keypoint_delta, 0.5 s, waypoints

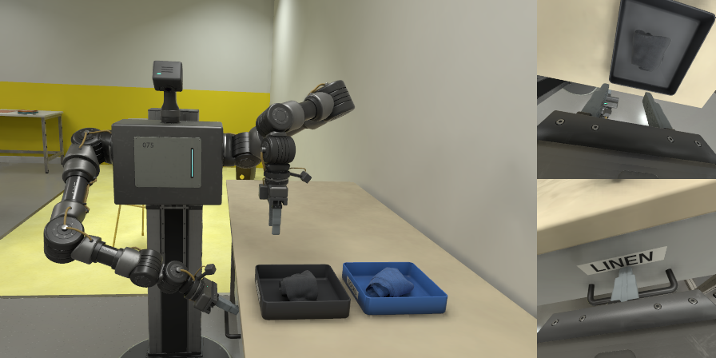R -69 661 1169, 86 51 10, 12 0 -99, 0. L 33 382 1125, 0 100 0, 12 0 -99, 60. Base. Camera 1385, 1 22 98, 100 -5 0

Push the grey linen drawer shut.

R482496499500498501500498501 L504502500499499500499499500 B500500502
